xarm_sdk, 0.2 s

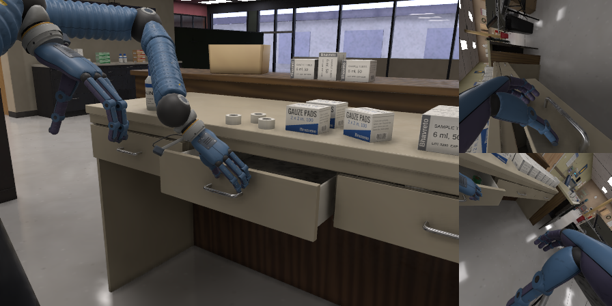R 535 33 292, 0 0 -100, 100 0 0, 116, tips 15 -27 139, 23 111 142, 6 111 142, -11 112 137. L 680 402 92, 26 51 -82, -84 54 8, 85, tips 15 9 142, 23 -92 142, 6 -91 142, -10 -92 138. Camera 972 -522 432, -29 92 -26, 95 30 0
right.set_servo_cartesian([534.8, 33.2, 291.9, 179.8, 0.1, 90.0])
right.set_gripper_position(850)
right.move_thumb(15.0, -27.0, 138.7)
right.move_index(23.0, 110.7, 142.2)
right.move_middle(6.1, 111.0, 142.1)
right.move_ring(-10.6, 111.5, 137.5)
left.set_servo_cartesian([680.3, 402.4, 91.7, 174.7, 34.7, -125.9])
left.set_gripper_position(621)
left.move_thumb(14.7, 8.5, 141.6)
left.move_index(23.4, -91.6, 142.0)
left.move_middle(5.9, -91.3, 142.0)
left.move_ring(-10.4, -92.0, 137.7)

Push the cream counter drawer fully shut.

right.set_servo_cartesian([534.8, 33.0, 291.8, 179.9, 0.1, 90.0])
left.set_servo_cartesian([697.3, 446.1, 91.5, 174.8, 34.8, -126.2])
left.set_gripper_position(620)
left.move_thumb(12.1, 8.8, 141.3)
left.move_middle(5.8, -90.9, 142.4)
left.move_ring(-10.4, -92.2, 137.7)
